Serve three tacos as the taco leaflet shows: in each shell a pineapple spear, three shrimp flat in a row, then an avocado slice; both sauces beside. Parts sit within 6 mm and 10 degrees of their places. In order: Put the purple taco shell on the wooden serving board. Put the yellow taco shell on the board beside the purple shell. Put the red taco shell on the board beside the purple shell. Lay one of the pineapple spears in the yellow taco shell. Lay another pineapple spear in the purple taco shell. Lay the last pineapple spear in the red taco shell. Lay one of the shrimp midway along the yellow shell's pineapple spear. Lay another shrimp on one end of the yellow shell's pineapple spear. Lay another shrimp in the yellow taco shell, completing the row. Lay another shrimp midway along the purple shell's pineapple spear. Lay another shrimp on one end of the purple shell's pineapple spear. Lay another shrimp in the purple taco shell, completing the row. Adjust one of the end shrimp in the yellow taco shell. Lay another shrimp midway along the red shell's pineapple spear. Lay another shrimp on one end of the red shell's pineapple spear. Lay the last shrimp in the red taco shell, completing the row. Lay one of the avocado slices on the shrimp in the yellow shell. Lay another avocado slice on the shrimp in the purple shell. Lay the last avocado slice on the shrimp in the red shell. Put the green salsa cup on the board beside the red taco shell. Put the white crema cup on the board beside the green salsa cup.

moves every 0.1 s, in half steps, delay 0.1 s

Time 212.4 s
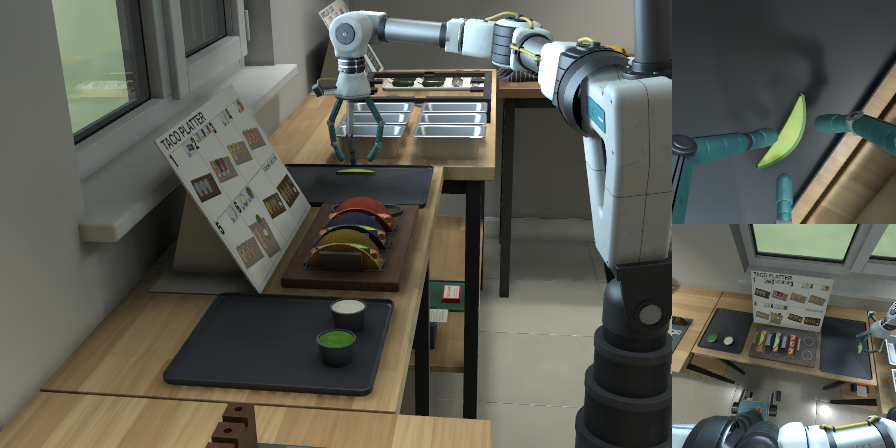C522 R502652722500600500517500599046t500486700i532519700m468519700e588585695

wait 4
R505506497
R505518497500502500500
R507526498
R504528499
R504522499
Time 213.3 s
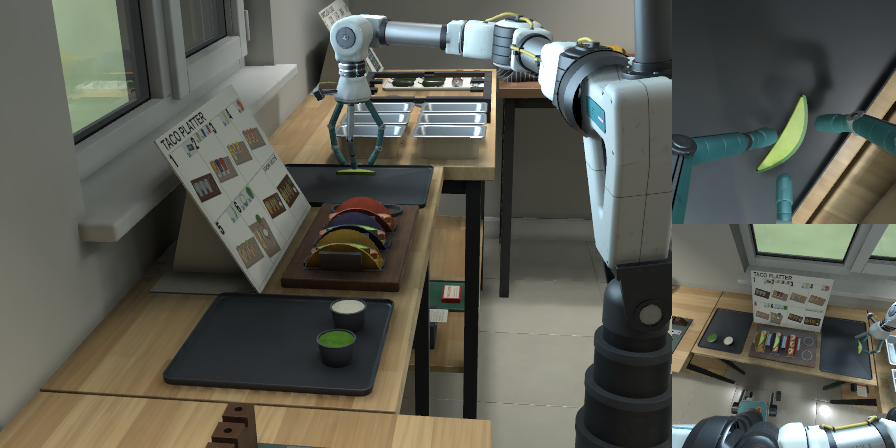C522 R502656721500600500518500598046t500486700i532519700m468519700e589585695

R502514499
hold
hold
hold
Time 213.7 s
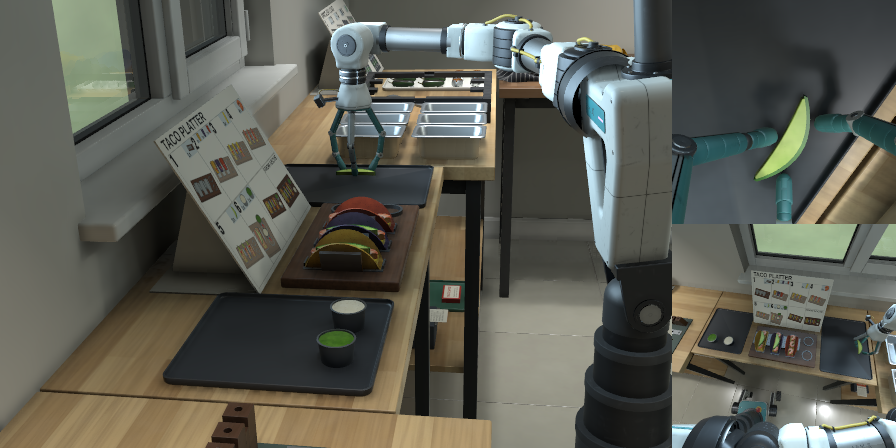C522 R502659722500600500518500598046t500486700i532519700m468519700e589586695

Rt500502501i496498500m504498500
hold
Rt500503500i496498500m504498500
Rt500505499i496498500m504498500
Rt500505499i496497500m504497500
Rt500505499
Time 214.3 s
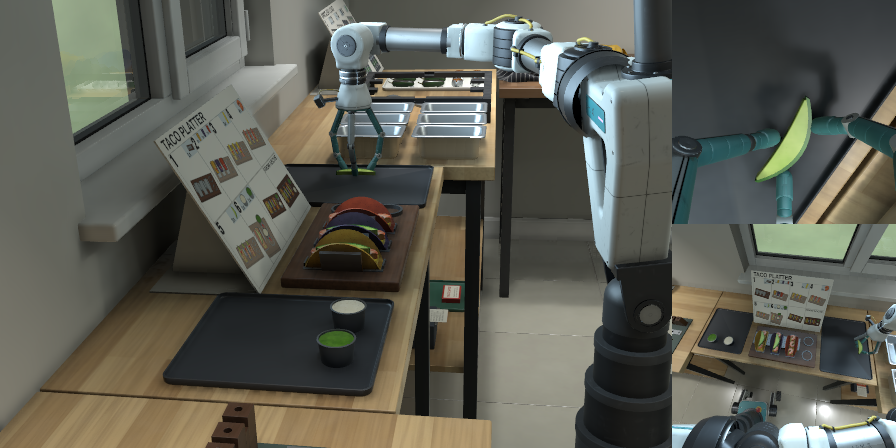C522 R502658722500600500518500598037t500490700i528517700m472517700e589586695

Rt500506498i496496499m505496499
Ri496495499m504495499
Rt500506498
Ri496495499m504495499
Rm504495499
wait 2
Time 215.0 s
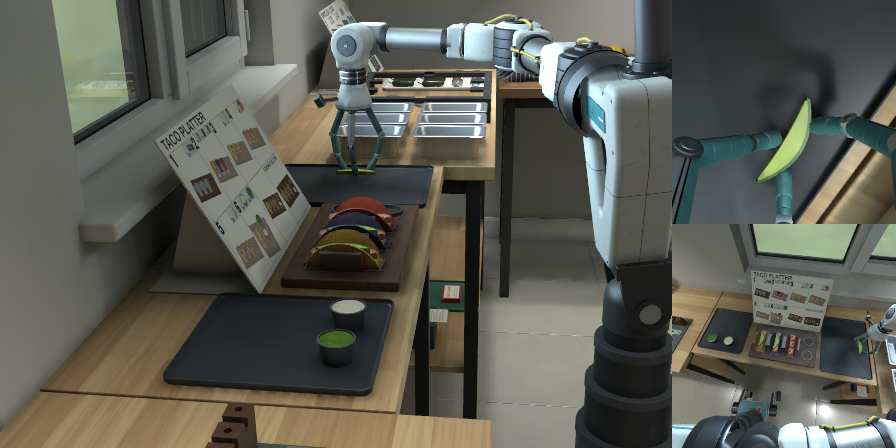C522 R502659722500600500518500598035t500491700i527516700m472515700e589586695

R503478497
R502456492
R502424476
R503406453498500500500
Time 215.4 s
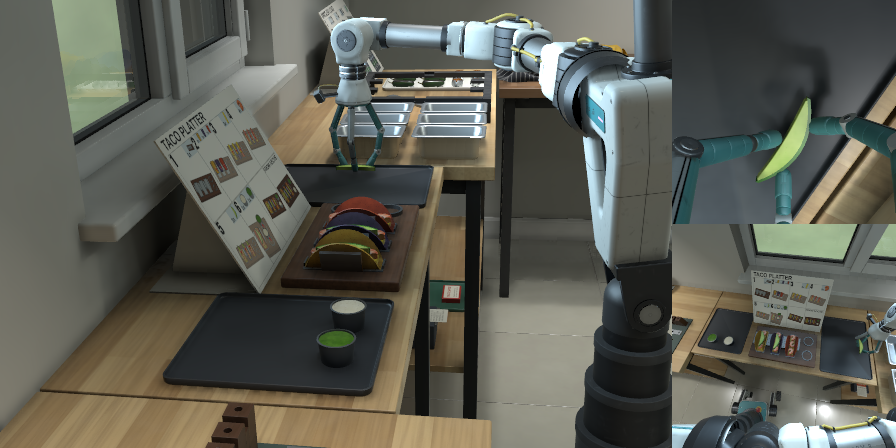C522 R502653721500600500518500598035t500491700i527515700m472515700e589585695

R501404418496500501500
R503418387494500501500
R503448361494500501500
R503474346492500500500
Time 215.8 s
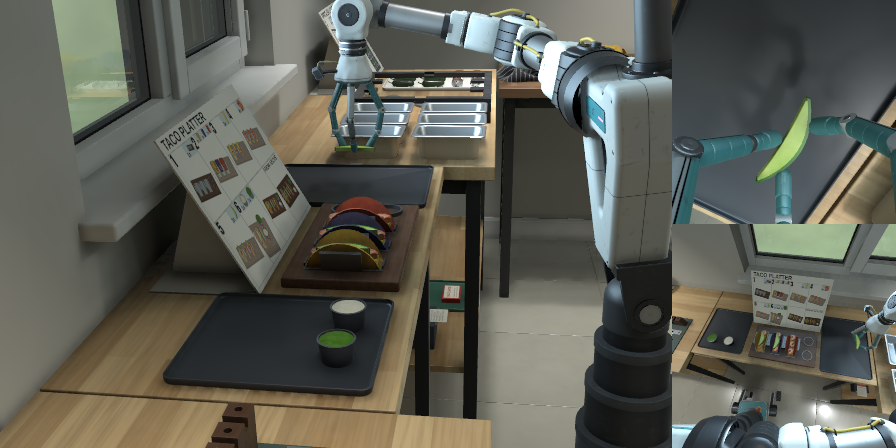C522 R502639704499600498518503598035t500491700i527515700m472515700e590584695

R502492340492500500500
R500496339490500500500
R501498337489500502500
R502498340489500502500e478494499
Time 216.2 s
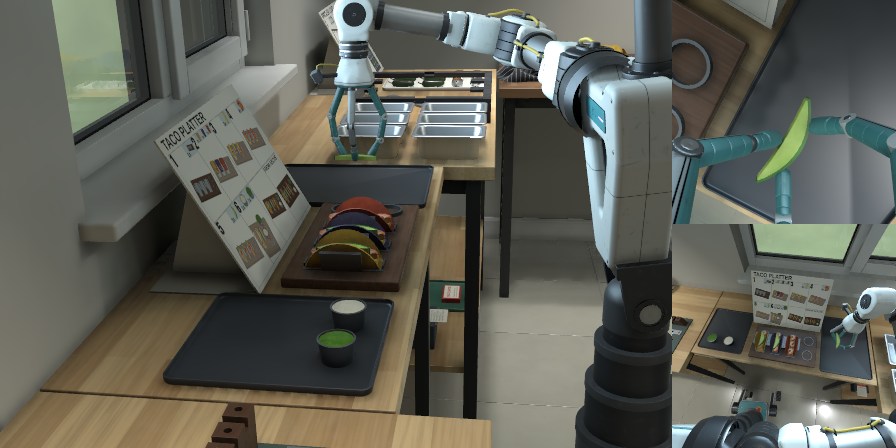C522 R501638676498600493518507598035t500491700i527515700m472515700e589584695

R504500340489500502500e472494497
R502500340489500502500e462488497
R502502340489500502500e453494491
R501500344489500502500e445492489
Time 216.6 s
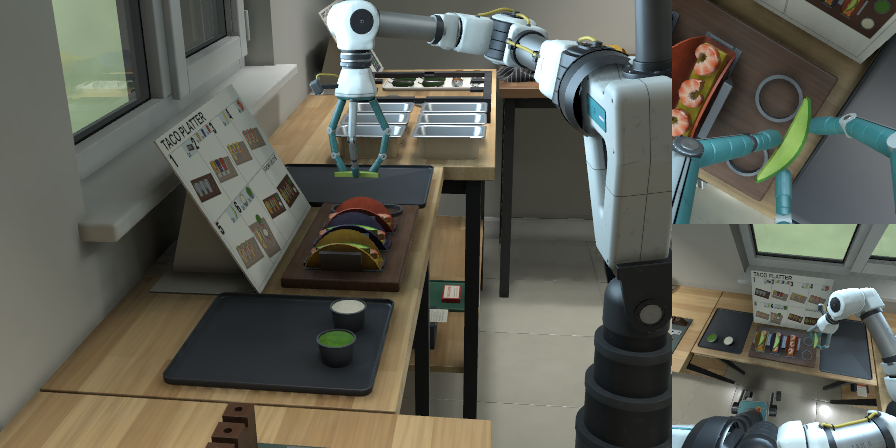C522 R501638648497599488518512598035t500491700i527515700m472515700e582582694

R504498359
R504498382492500500500
R503498418
R502498451
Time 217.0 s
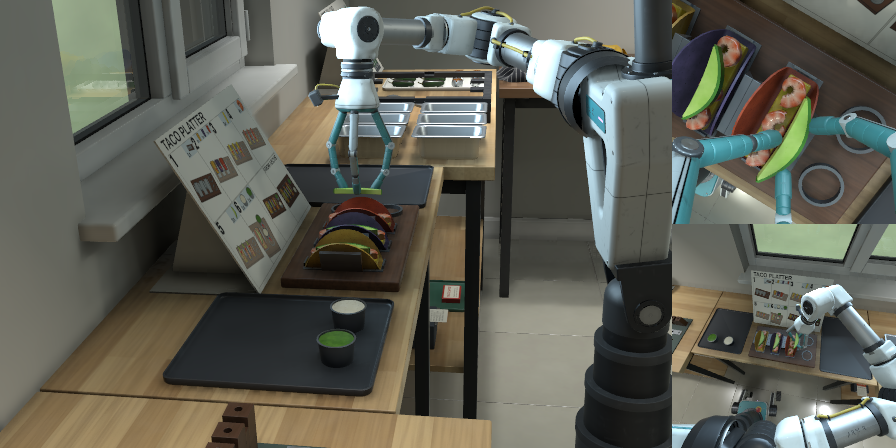C522 R501639627497599484518516597035t500491700i527515700m472515700e572581692

hold
hold
R503498497
hold
hold
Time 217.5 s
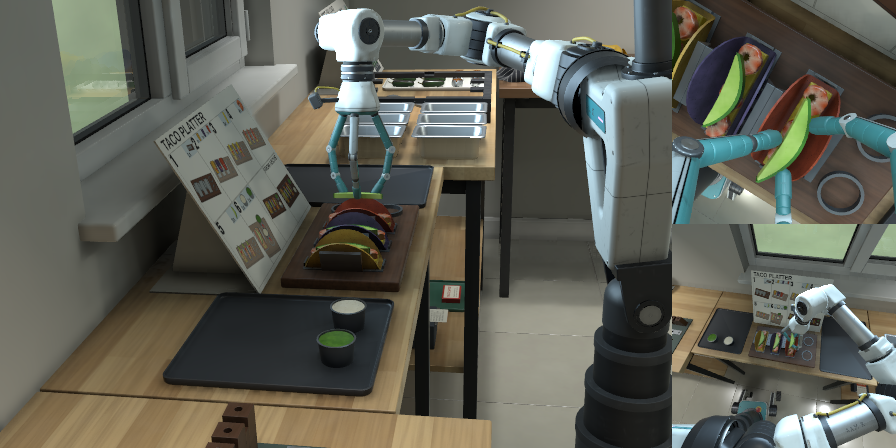C522 R501639624497599483518517597035t500491700i527515700m472515700e571581691

R502510499500500502500
R502524499
R502534499
R502536500
R500528498
